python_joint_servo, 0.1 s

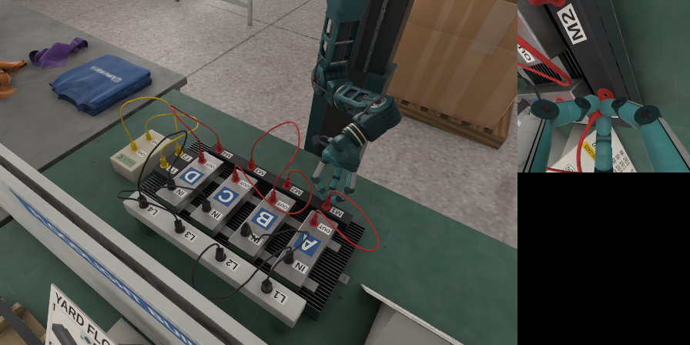R joints -53 -10 121 -57 -96 -81, 365 155 118, 46 11 -88, -58 78 -21, 4, tips 0 -14 150, 3 2 150, -12 7 151. Torso joints 773. Base. Camera 902 279 769, -57 -36 -74, -56 83 3
arm.servo_j([-0.932, -0.176, 2.112, -0.999, -1.676, -1.412])
arm.gripper.move(0.004)
arm.move_thumb(0.000, -0.014, 0.150)
arm.move_index(0.003, 0.002, 0.150)
arm.move_middle(-0.012, 0.007, 0.151)
torso.move(0.773)
base.move(0.000, 0.000, 0.000)

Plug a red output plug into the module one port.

arm.servo_j([-0.914, -0.172, 2.110, -0.978, -1.673, -1.427])
arm.gripper.move(0.018)
arm.move_thumb(-0.001, 0.012, 0.133)
arm.move_index(-0.020, -0.012, 0.131)
arm.move_middle(0.018, -0.015, 0.123)
